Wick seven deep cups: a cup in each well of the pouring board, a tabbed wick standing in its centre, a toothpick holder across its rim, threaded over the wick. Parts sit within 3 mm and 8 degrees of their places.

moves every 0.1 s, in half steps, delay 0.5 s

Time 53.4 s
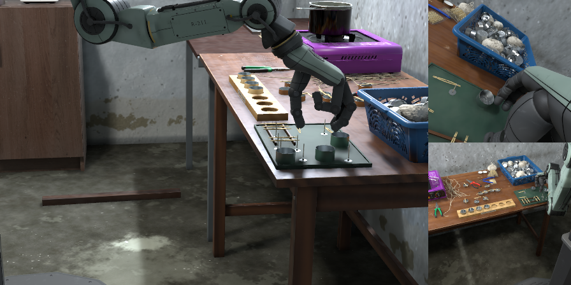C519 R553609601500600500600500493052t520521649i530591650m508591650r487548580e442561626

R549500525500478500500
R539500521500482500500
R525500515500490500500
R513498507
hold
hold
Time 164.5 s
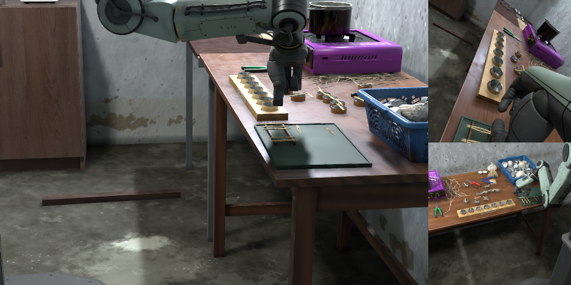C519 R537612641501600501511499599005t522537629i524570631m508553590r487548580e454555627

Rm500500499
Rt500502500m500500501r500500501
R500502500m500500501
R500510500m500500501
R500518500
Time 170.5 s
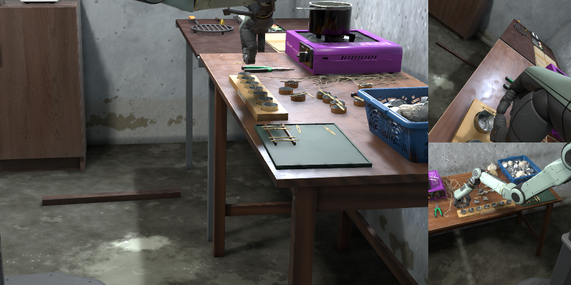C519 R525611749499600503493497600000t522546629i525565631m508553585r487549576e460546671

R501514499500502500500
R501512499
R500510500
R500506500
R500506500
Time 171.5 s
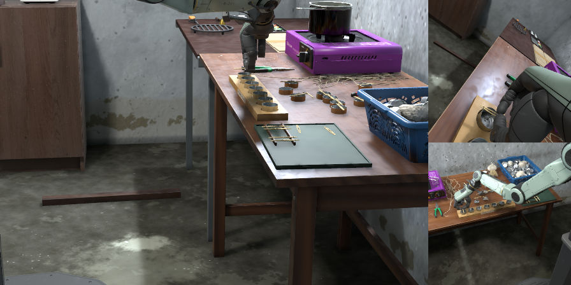C519 R525615749499600504494496600000t522546629i525565631m508553585r487549576e461545671

R500504500
R500508500
R500508500
R499508499
R499506499
R500504500i500499500
R500502500t500501500
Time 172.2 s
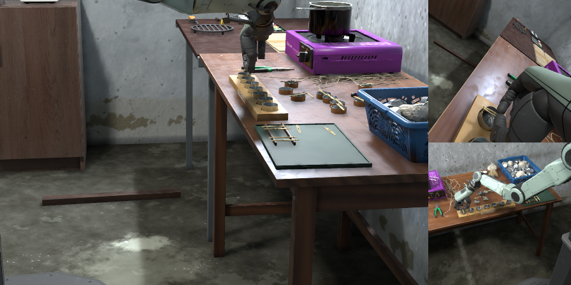C519 R525616749499600504494496600000t522546629i525565631m508553585r487549576e461545671

Rt500499500i500501500
hold
Rt500498500i500502500
Rt500496500i499505500m500500502r500500502
Rt500498500m500500503r500500503
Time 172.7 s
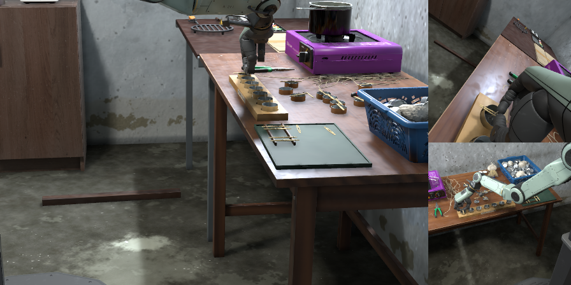C519 R525618749499600504494496600000t522546629i525565631m508553585r487549576e461545671

Rr500500503
Rm500500502
hold
hold
R500496500
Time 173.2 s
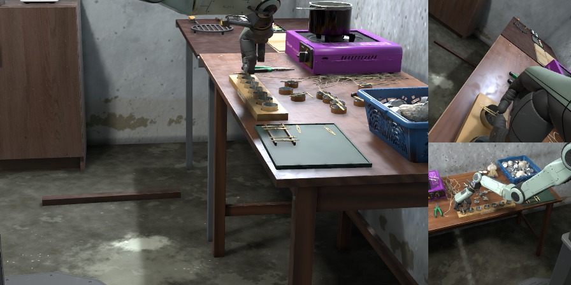C519 R525618749499600504494496600000t522543629i524569631m508553586r487548577e461545671

R500492500
R500484500m500500501
R502478496r500500501
R502472482
R504470460
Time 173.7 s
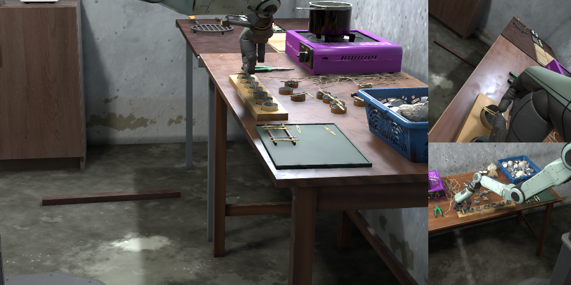C519 R525618749499600504494496600000t522543629i524571631m508553589r487548579e461545671

R506480431
R508492410
R509498400
R511500396
R511502396497500500500
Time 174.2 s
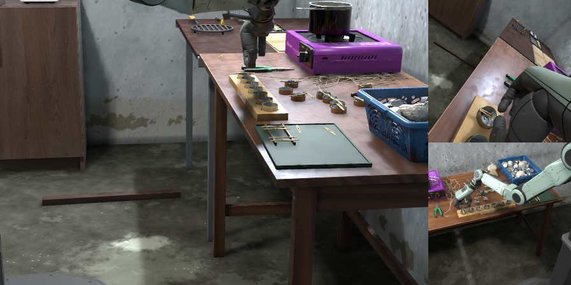C519 R525612746500600504494496600000t522543629i524571631m508552589r487548580e460546670

R511502396
R511502396
R509502397
R511500396496500501500
R511500396
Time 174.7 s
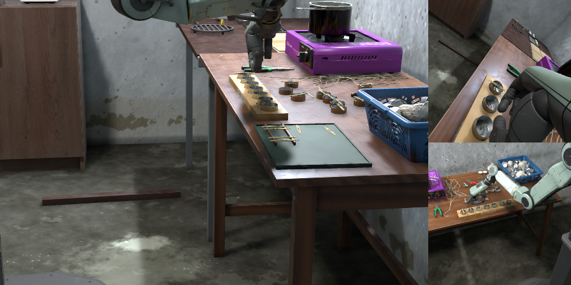C519 R528610721500600505495495600000t522543629i524571631m508552589r487548580e455553657

R511502396
R509502394
R511502396496500501500
R511500396
R509500397
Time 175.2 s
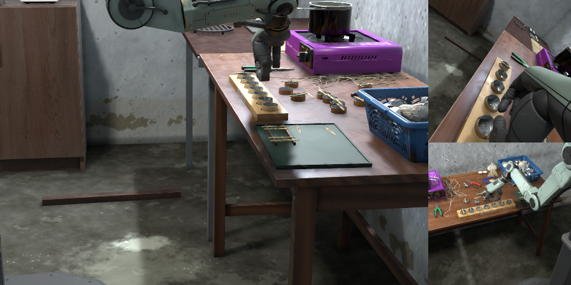C519 R531610692500600503495497600000t522543629i524571631m508552589r487548580e453556646

R511500396497500500500
R511500396
R511500396
R509500397497500500500
R511500398
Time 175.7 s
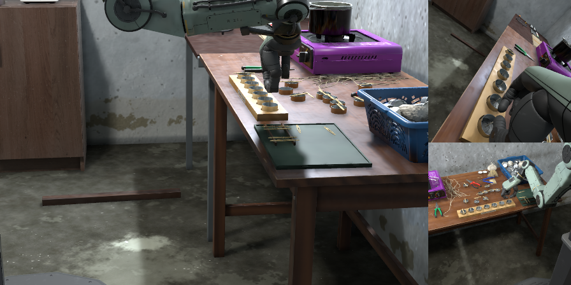C519 R534610663500600502495498600000t522543629i524571631m508552589r487548580e455556636

R509502403
R510504410
R509516428
R505528448497500500500
R502532470
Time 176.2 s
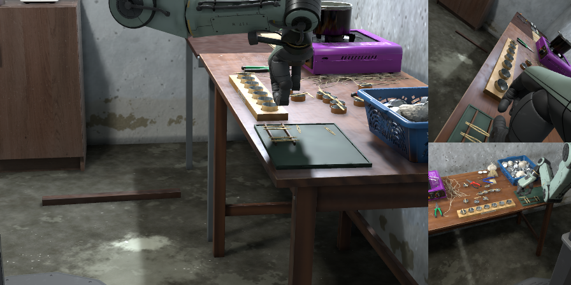C519 R537610634500600501495499600000t522543629i524571631m508552589r487548580e460552625

R500526489
R501514499
hold
hold
hold
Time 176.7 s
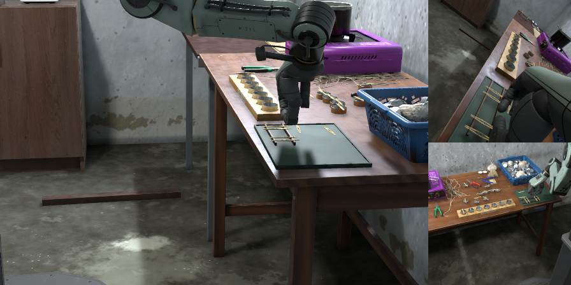C519 R539615614500600501495499600000t522543629i524571631m508552589r487548580e466545614

R500510500
R500518500
R500520500
R500516500
R500512500
R500506500
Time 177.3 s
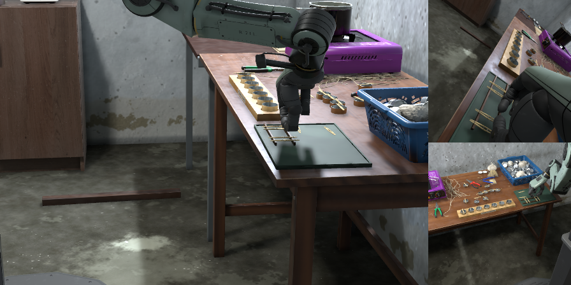C519 R539617613500600500495500600000t522543629i524571631m508552589r487548580e467544614

R500504500
Rt500502500i500498500
Rt501505500i501494500
hold
R500500500t500504500i501494499
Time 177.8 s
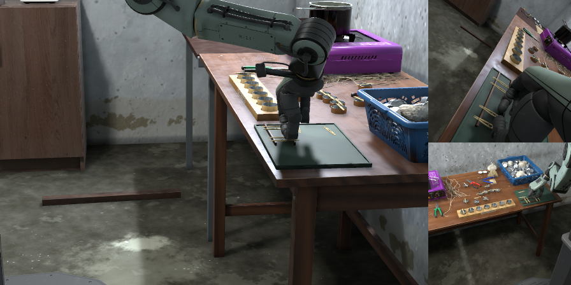C519 R539622613500600500495500600000t522543629i524571631m508552589r487548580e469543613

Rt500499500i500499499
Rt500500499i500498499m500500498r500500498
Ri500499499m500500497r500500497
Rt500502499i500498499m500500497r500500497
Rm500500498r500500498
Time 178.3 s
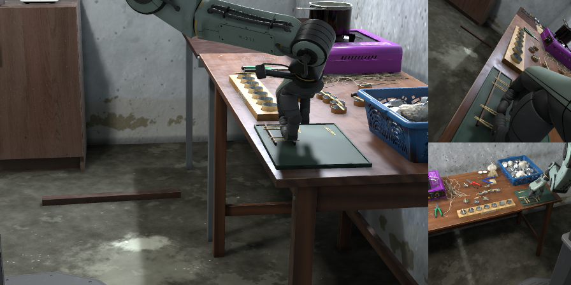C519 R539622613500600500495500600000t523547629i525566631m508552589r487548580e469543613

hold
R500496500
R500492500
R500490500
R499488501
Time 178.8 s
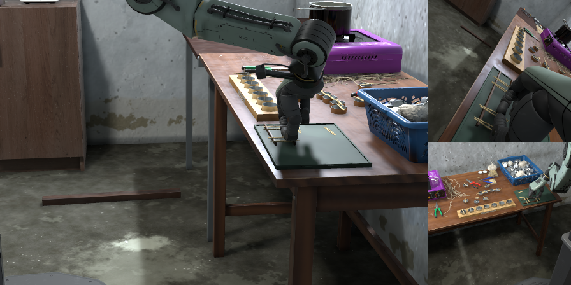C519 R539622613500600500495500600000t522546629i525565631m508553587r487549577e469543613

R499488501
R500490500
R500492500
hold
hold
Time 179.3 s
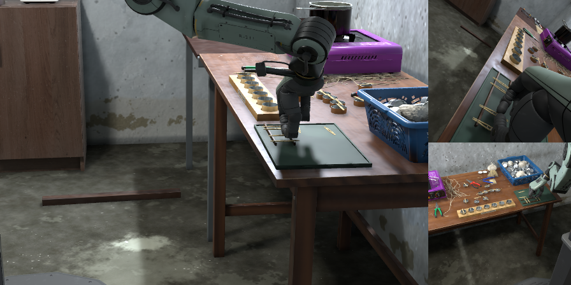C519 R540621613500600500495500600000t522546629i525565631m508553586r487549576e468543613

hold
R500480503
R498462510
R496458537
R494464566
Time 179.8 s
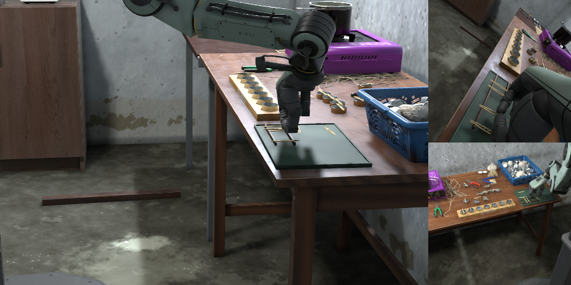C519 R539619613500600500495500600000t522546629i525565631m508553586r487549576e468544613

R493478588
R491494600501500501500
R489500604
R491500603
R491502603503500500500
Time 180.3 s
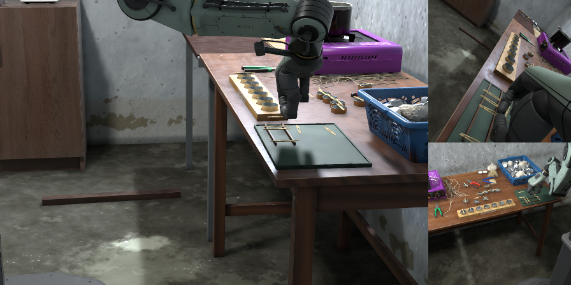C519 R539611619501600500495500600000t522546629i525565631m508553586r487549576e465547616

R489502604
R491500603503500500500
R491500603
R491500603504500499500
R491500603
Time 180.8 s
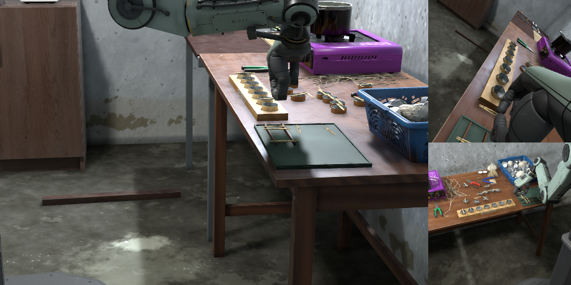C519 R536609646500600500495500600000t522546629i525565631m508553586r487549576e459553628

R491500603
R491500603503500500500
R491500603
R491500603504500499500
R491498603
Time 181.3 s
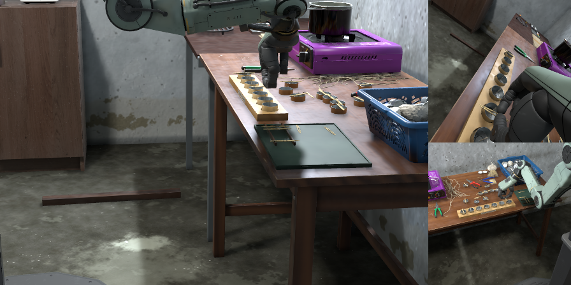C519 R533609676500600501495499600000t522546629i525565631m508553586r487549576e454556639

R492498602503500500500
R492500599
R492500593
R496500579
R496504562
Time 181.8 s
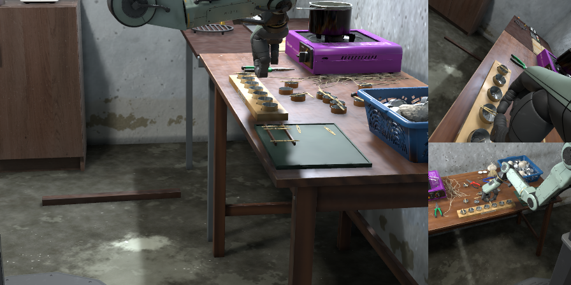C519 R530609705500600503495497600000t522546629i525565631m508553586r487549576e454555649

R498506544
R497510528
R500506514
R500502503
hold
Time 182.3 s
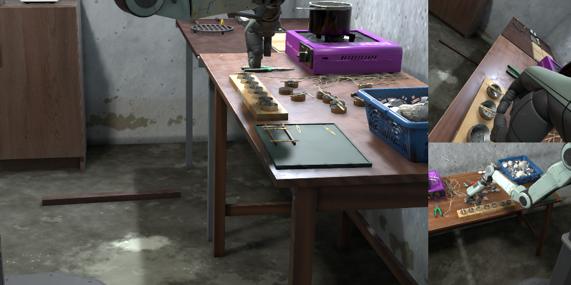C519 R527610730499600503495497600000t522546629i525565631m508553586r487549576e457552660

hold
R500506500
R500512500501502499500
R500514500
R500512500
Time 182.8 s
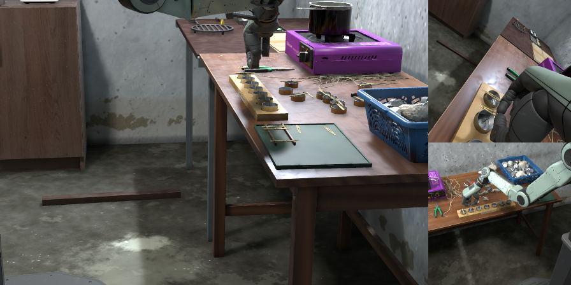C519 R527611735500600504495496600000t522546629i525565631m508553586r487549576e458550663

R500510500
R500508500
R500506500
hold
R500502500
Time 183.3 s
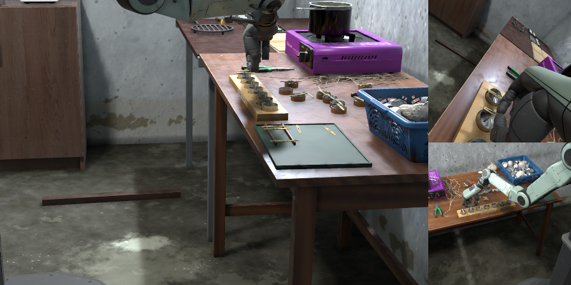C519 R527614735500600504496496600000t522546629i525565631m508553586r487549576e457550663

hold
hold
hold
R500504500
R500508500
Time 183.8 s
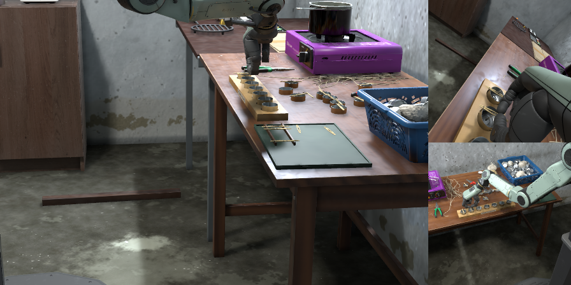C519 R527615735500600504496496600000t522546629i525565631m508553586r487549576e458550663

R500508500
R501508499
R501506499
R500504500t501501499i500499500m500500499r500500499
Rt500501500
Rt500499500i500501500m500500501r500500501
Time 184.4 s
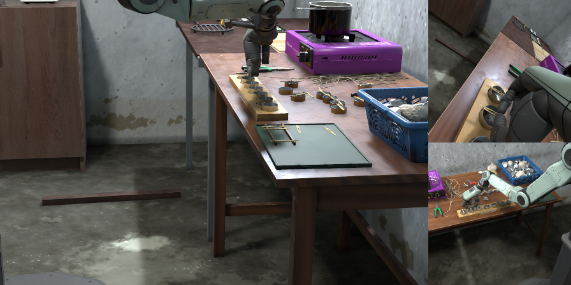C519 R527617735500600504496496600000t522546629i525565631m508553586r487549576e458550663

Rm500500501r500500501
Rt500498500i500502500
hold
Rt500497500i499504500m500500501r500500501
Rt500498500m500500502r500500502
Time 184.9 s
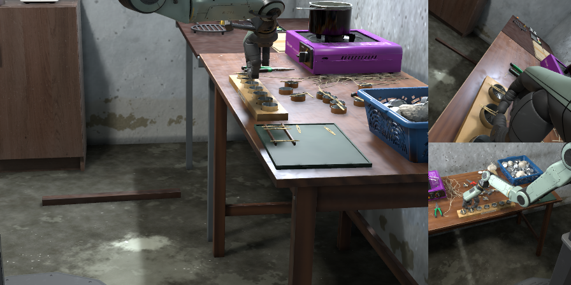C519 R527618735500600504496496600000t522546629i525565631m508553585r487549576e458550663

Rm500500502r500500502
Rm500500502r500500502
hold
hold
R500496500
